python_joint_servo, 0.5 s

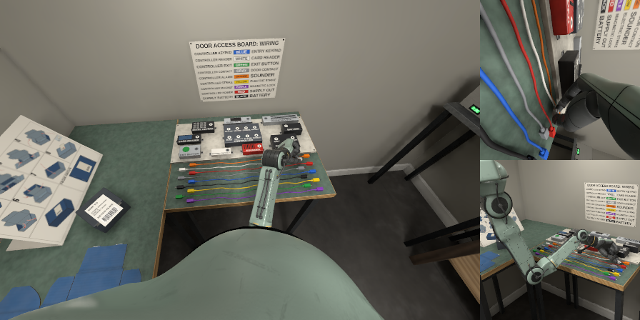R joints 1 11 106 -25 -64 -38, 682 -123 876, 23 -73 -64, 95 32 -2, 0, tips 19 43 149, 21 70 151, 8 52 87, -13 49 77. Torso joints 596. Base. Head 14 53. Camera 103 17 1567, 58 14 -80, 23 -97 0
arm.servo_j([0.015, 0.194, 1.854, -0.435, -1.121, -0.667])
arm.gripper.move(0.000)
arm.move_thumb(0.019, 0.043, 0.149)
arm.move_index(0.021, 0.070, 0.151)
arm.move_middle(0.008, 0.052, 0.087)
arm.move_ring(-0.013, 0.049, 0.077)
torso.move(0.596)
base.move(0.000, 0.000, 0.000)
head.move(0.236, 0.926)

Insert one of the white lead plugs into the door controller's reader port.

arm.servo_j([0.013, 0.207, 1.879, -0.429, -1.158, -0.683])
arm.move_thumb(0.021, 0.064, 0.142)
arm.move_index(0.025, 0.048, 0.143)
arm.move_middle(0.008, 0.052, 0.079)
arm.move_ring(-0.013, 0.049, 0.071)
head.move(0.234, 0.926)
